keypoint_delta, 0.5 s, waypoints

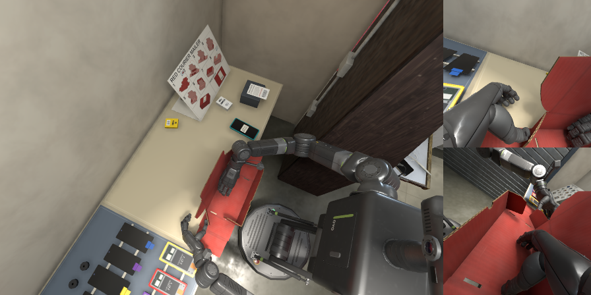R 70 997 219, 1 100 -4, -47 -2 -88, 90, tips 15 -6 124, 22 99 125, 4 99 125, -13 99 122, -27 98 106. L -87 967 55, 24 50 83, 96 0 -27, 61, tips 15 -8 124, 21 -85 125, 4 -85 125, -12 -85 122, -28 -87 109. Base. Camera 1873, 2 92 39, 100 -2 0

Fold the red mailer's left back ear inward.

R500516498509497509505503499t500497499i500500500m500511500r500500500l500501499 L540500543494501498536501495t500480498i500510500m500505500r500505500l500506500 B500500500
